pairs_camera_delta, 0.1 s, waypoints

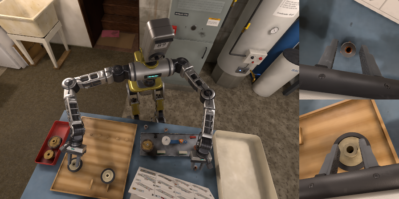R -436 369 882, -19 96 20, -97 -21 8, 38. L 284 413 932, -8 85 52, -100 -8 -1, 42. Base. Camera 1014, 5 -55 -83

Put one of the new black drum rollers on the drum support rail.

R: position x=-1 y=+1 z=+2 rotation rx=-0.1 ry=+0.0 rz=+0.0 | L: position x=+0 y=+1 z=+2 | base forward=+0 left=+0 turn_left=+0.0
